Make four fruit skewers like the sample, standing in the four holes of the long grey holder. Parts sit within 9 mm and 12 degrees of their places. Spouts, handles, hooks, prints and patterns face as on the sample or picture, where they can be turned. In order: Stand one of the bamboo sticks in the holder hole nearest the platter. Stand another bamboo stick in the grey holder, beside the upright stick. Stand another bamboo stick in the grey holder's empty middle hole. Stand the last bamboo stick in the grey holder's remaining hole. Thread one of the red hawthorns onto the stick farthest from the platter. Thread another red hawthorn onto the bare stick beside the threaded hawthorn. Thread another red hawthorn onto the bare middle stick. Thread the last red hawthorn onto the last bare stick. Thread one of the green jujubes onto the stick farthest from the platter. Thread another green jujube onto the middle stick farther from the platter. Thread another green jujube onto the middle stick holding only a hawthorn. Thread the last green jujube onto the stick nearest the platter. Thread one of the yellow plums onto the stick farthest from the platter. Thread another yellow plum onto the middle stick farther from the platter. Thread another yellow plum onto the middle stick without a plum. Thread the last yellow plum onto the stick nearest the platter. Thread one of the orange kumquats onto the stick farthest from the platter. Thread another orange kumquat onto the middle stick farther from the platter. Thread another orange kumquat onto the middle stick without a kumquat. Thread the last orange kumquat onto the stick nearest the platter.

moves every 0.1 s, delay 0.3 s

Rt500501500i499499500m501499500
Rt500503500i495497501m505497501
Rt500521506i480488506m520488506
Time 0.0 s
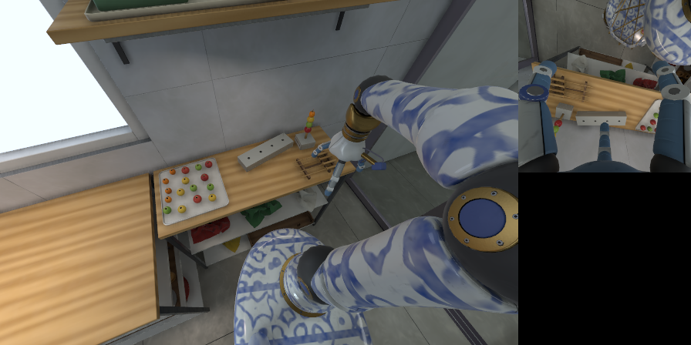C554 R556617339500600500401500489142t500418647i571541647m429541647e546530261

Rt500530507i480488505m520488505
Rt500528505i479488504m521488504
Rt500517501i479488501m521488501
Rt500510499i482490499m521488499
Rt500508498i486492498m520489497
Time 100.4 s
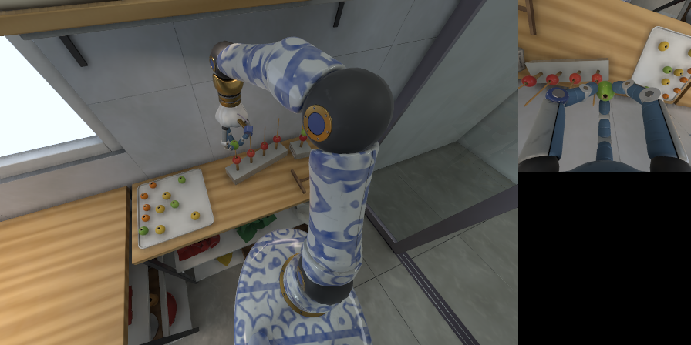C554 R480612365496600496401496489024t500480646i519510646m484509646e525535299

R536498539501491499500
R535501540502492498500
R534502540503494498500
R533501538503495499500
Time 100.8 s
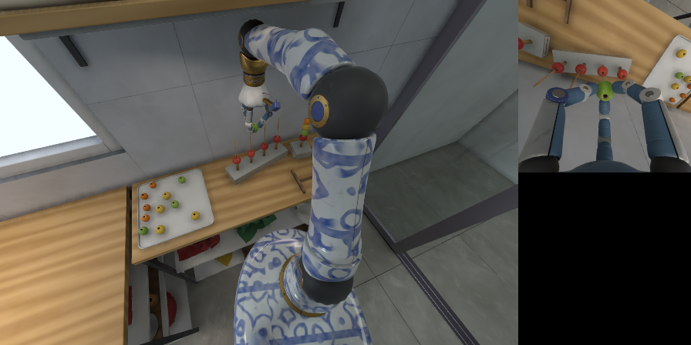C554 R496608381497600496403496476024t500480646i519510646m484509646e529539307

R530501536502496499500
R522500527502496499500
R515500518501497499500
R508499508
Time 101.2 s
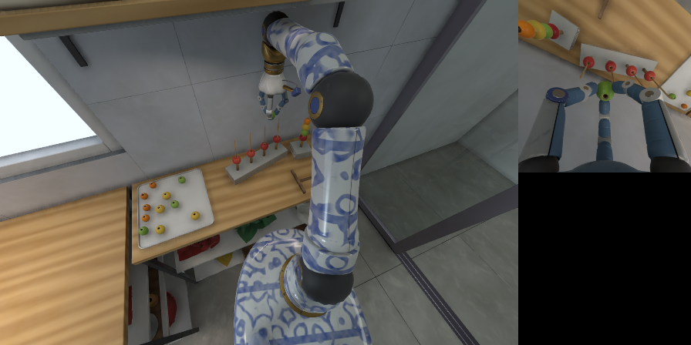C554 R511609399499600499406499467024t500480646i519510646m484509646e532546319

R502500503
R500499500501500500500
hold
hold
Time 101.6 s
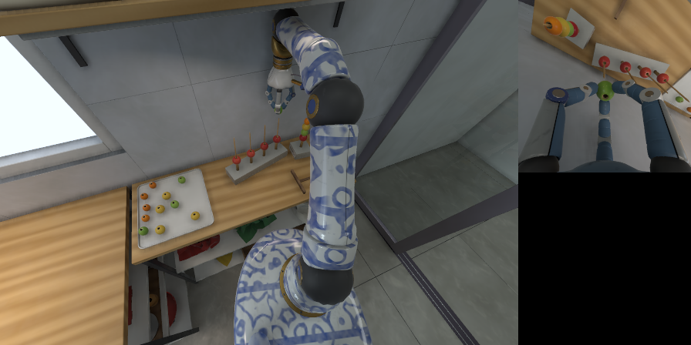C554 R516609406500600499407500464024t500480646i519510646m484509646e533552326

R502505499500500501500
R504511498
R504513498500500502500
R502514499
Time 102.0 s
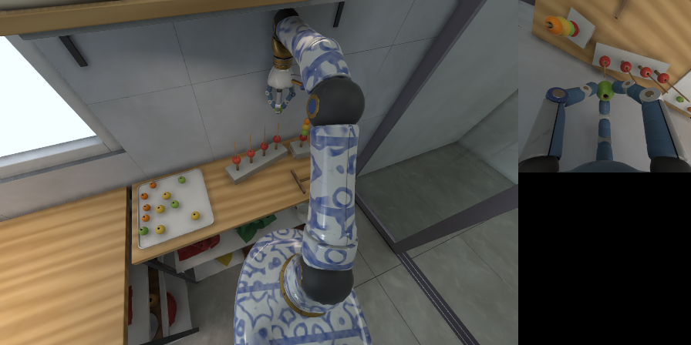C554 R516609406500600500407500463024t500480646i519510646m484509646e534552326

R501516500
R500519500
R500524500
R500530501
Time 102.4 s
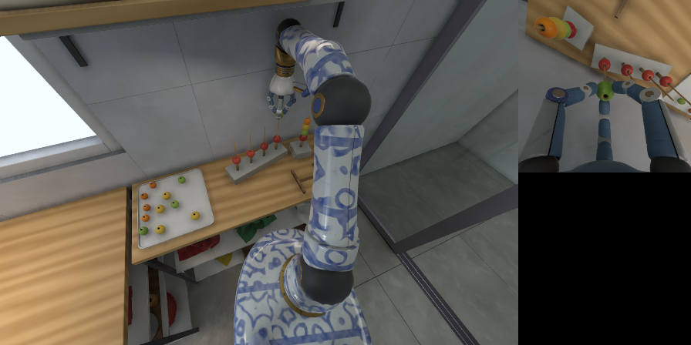C554 R518615405497600500407498463024t500480646i519510646m484509646e535551325

R500533500
R501533500
R501531500
R500529500
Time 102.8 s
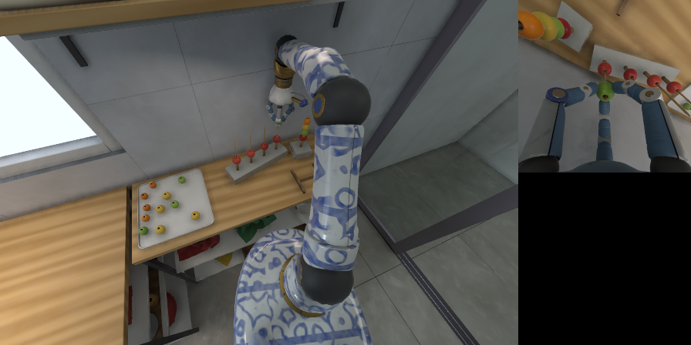C554 R517625405497600500407498463023t500481646i518510646m484509646e536552326

R500522500
R500516500
R500509500
hold
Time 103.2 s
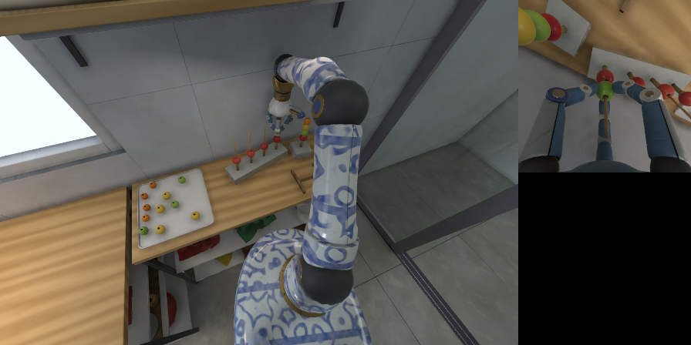C554 R517637405497600500407498463023t500481646i518510646m484509646e537554328

hold
R500502500t500504499i494497498m505497498
R500499500t500501500i499499500m501499500
R500491500t500499500i501500500m499500500
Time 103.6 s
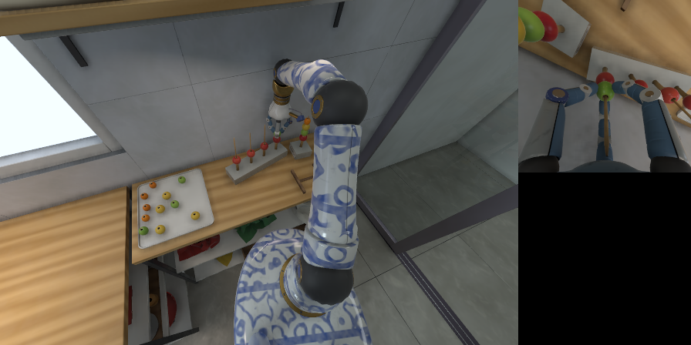C554 R517639405497600500407498463023t500481646i518510646m484509646e537554328

R500481500t500499500i501501500m499501500
R500467500t500498499i501501499m498501499
R499458499t500493500i506504500m493505500
R494453495500500501500t500490500i508505500m490506500
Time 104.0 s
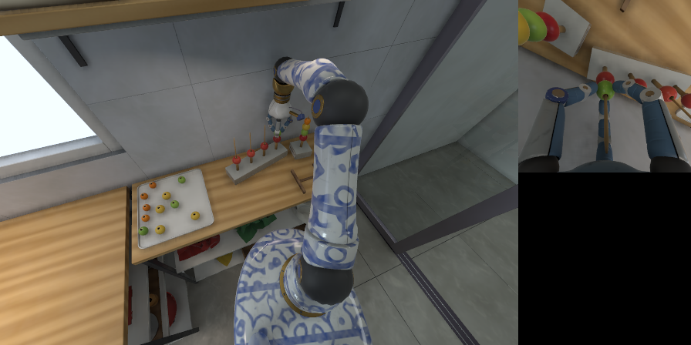C554 R518637405498600500407498463026t500480646i520511647m483509647e537554328

R487455490500500502500t500491501
R475464484499501504500m495503500
R464474479498501505500
R458482476498501505500
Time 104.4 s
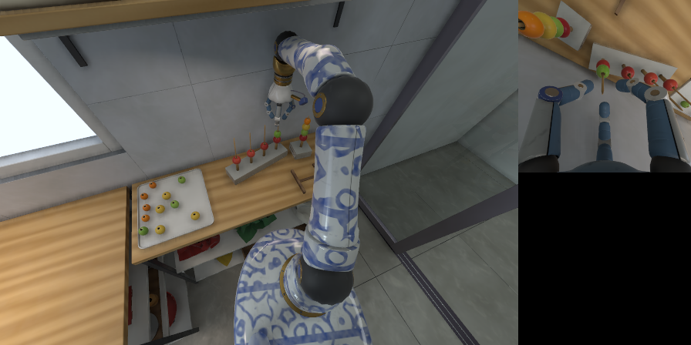C554 R516619404496600501407497464042t500471646i525514646m476514646e536551324

R454486476498501505500
R453491477499501504500
R452496479499501504500
R451501479499501504500
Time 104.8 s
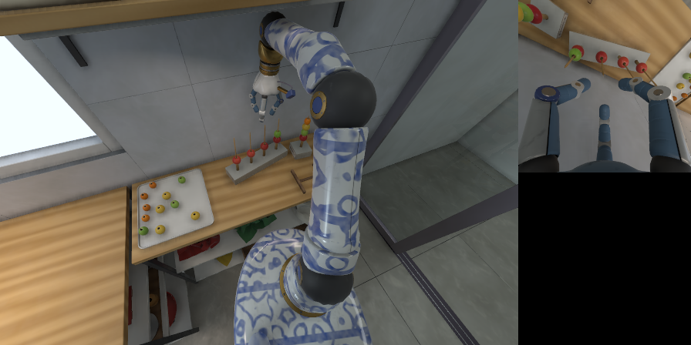C554 R500608394490599499407490465048t500468647i528516646m472516646e533545318

R450504481499502504500
R451508482499503503500
R451512483500503502500
R452516484500504502500
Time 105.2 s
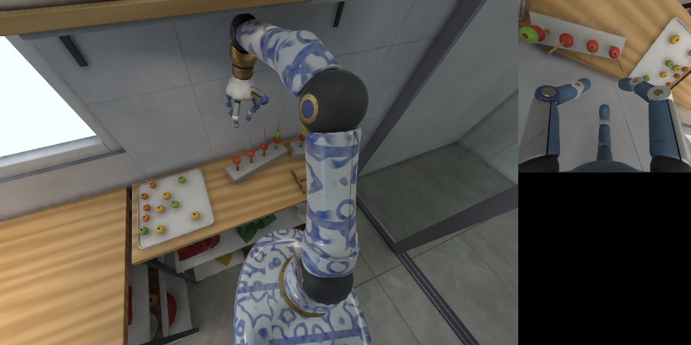C554 R478607385485599498407485467048t500468647i528516646m472516646e527543314

R453519485500505501500
R455522486500505500500
R455526486501506500500
R457529487501507500500
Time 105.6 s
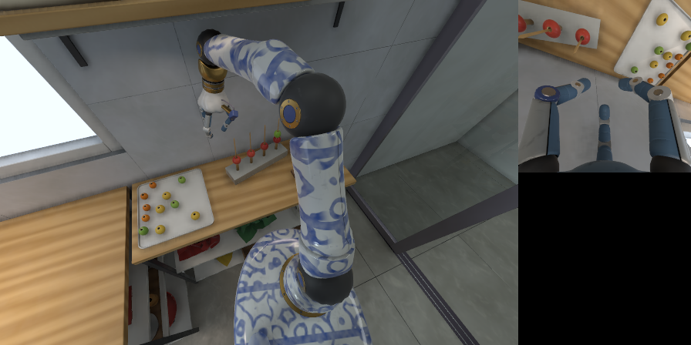C554 R457612377482598498405482473048t500468647i528516646m472516646e519544314

R459531487501509499500
R462534488502510498500
R464536487502511498500
R467539487502513497500
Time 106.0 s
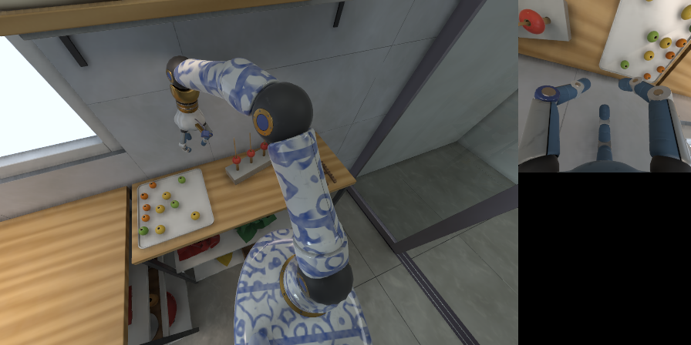C554 R438624371483599500403484482048t500468647i528516646m472516646e509548315

R471541489502514497500
R476543489502514497500
R483541491502512497500
R491533494501507498500
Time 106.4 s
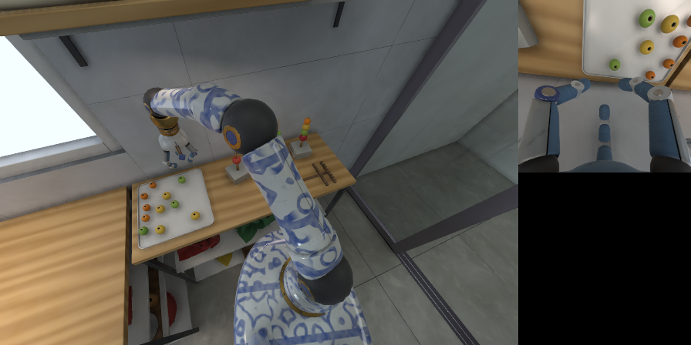C554 R423641365489599505401489500048t500468647i528516646m472516646e496556316

R497524498501503499500
R499511499
hold
hold
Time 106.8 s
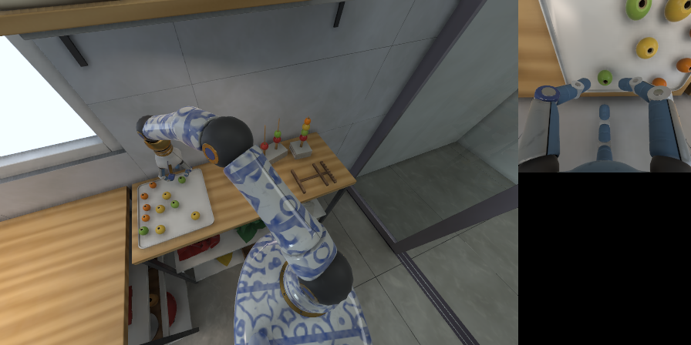C554 R417658362494600508401493514048t500468647i528516646m472516646e485564316

hold
R500506500t500503500i498499500m502499500
R500512500t500505500i496498500m504498500
R500515499t500505500
R500514499t500505500i496498500m504498500
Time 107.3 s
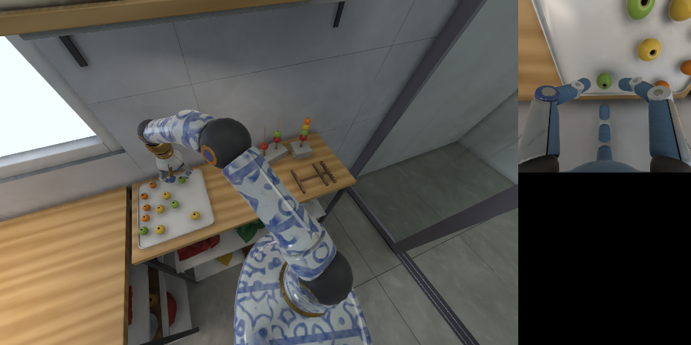C554 R417659362494599509401493514048t500468647i528516646m472516646e484565316

R500510499t500505500i496498500m504498500
R500506500t500505500i496498500m504498500
R500503500t500505500i496498500m504498500
Rt500505500i496498500m504498500
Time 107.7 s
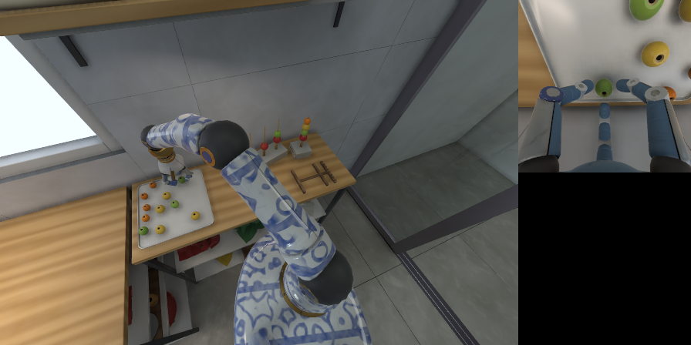C554 R416665361494599509401493514039t500474647i524514646m476514646e483568317

Rt500505500i496498500m504498500
Rt500503500i496498500m501499500
Rt500502499i498499499m502498499
Rt500505497i495496497m507495497
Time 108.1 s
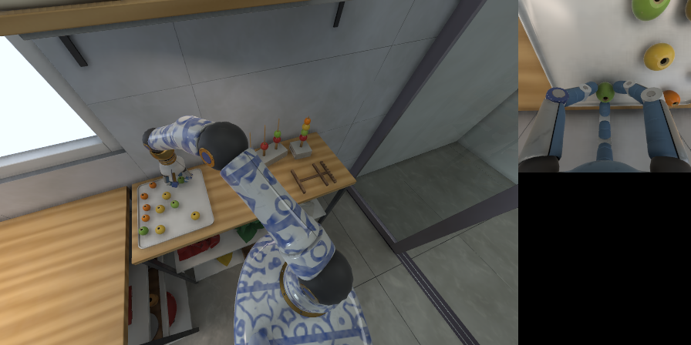C554 R416667361494599509401493514028t500480647i519511646m480512647e483568317

R500498500i494496496m508495496
R500490500
R502481501i495497498
R513473505t500505498i495498498m506496497
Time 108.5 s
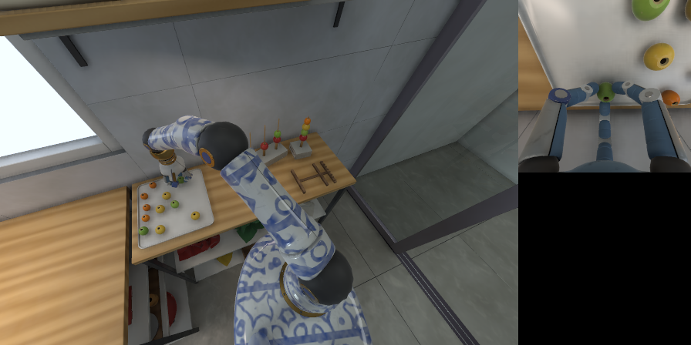C554 R416667361494599509401493514025t500482647i518511646m481511647e483568317

R525467511499500500500
R533463514
R536463515499500499500i493497498m507496497
R538463516t500506498i492497497m508495497
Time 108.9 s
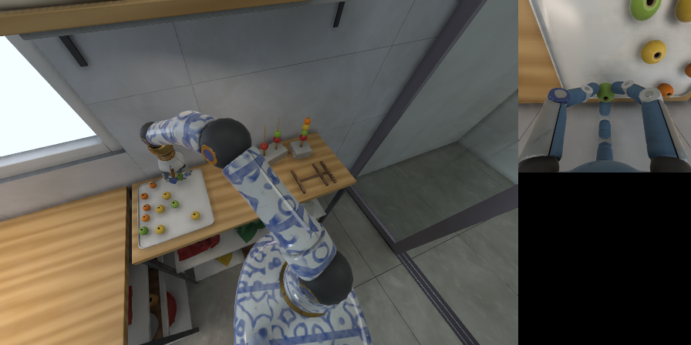C554 R419660362494599509401493514023t500482646i518510646m482511646e486564316

R538464517499500499500t500507497i491496496m509494496
R539465517
R540466517499499498500
R542468517
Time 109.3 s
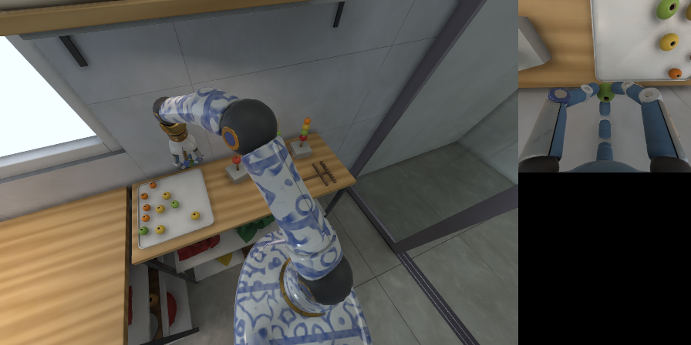C554 R433644369494599508401493514023t500482646i517510646m482511646e497554315

R543470517
R544473517499499500500
R545476518
R547480518500499499500
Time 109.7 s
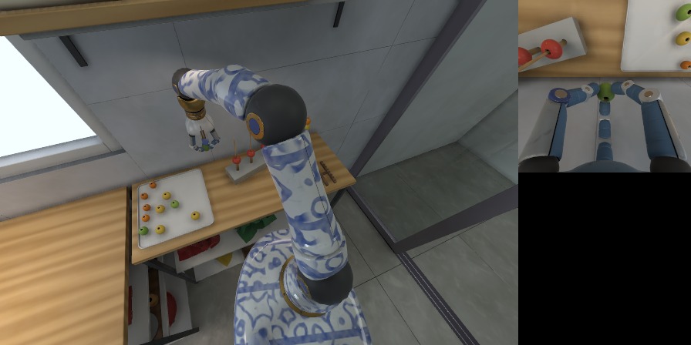C554 R451629377495600507401494513023t500483646i517510646m482511646e508548314

R549483517501498499500
R551486516501498500500
R551488515500497501500
R550489514500497501500
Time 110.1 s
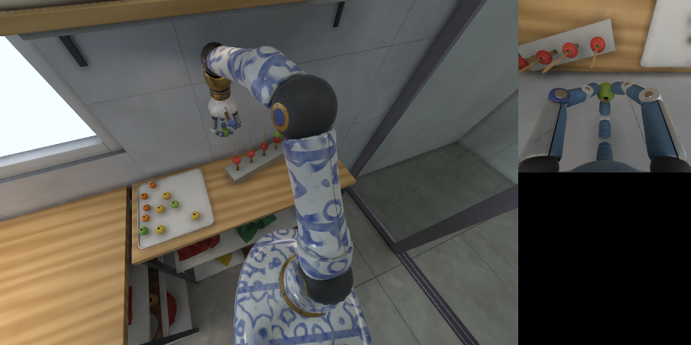C554 R471618385495600506401494512023t500483646i517510646m482511646e517544313

R546489513501498501500
R535491509501499500500
R523494506i492497497
R511497503
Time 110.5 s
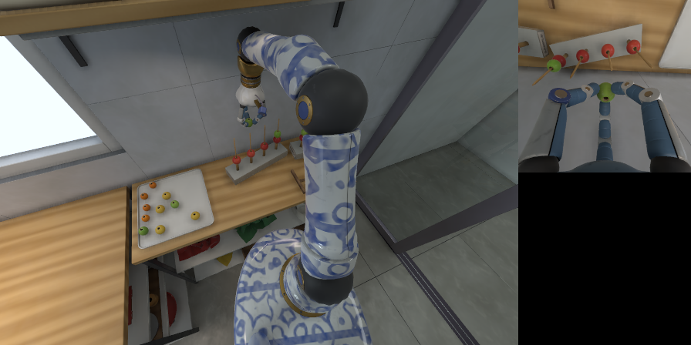C554 R492613392493600507401492508023t500483646i517510646m482511646e527542312

hold
hold
hold
hold
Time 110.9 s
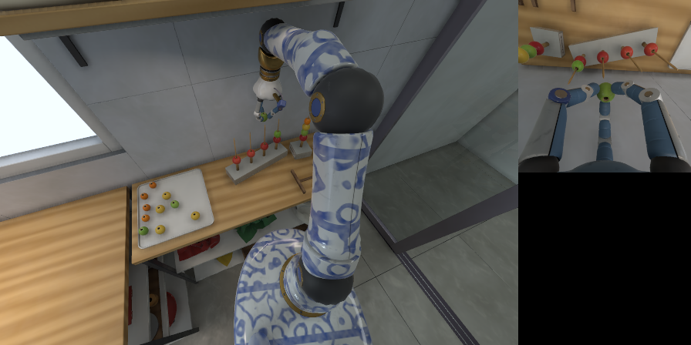C554 R503610395493599508401492507023t500483646i517510646m482511646e530541312

R502505498
R503510496
R503513497499500500500
R501514499
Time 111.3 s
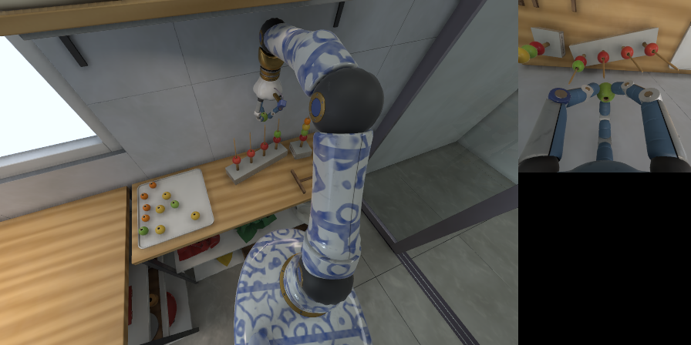C554 R503610395493599508401492507023t500483646i517510646m482511646e530541312

R500517500
R500519499
R500525499
R500530500
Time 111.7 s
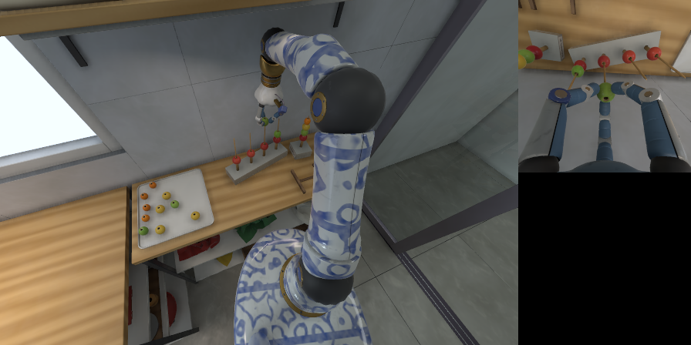C554 R504615394493600507401492507023t500483646i517510646m482511646e531541311

R500532501
R500532500
R500531500
R500528500
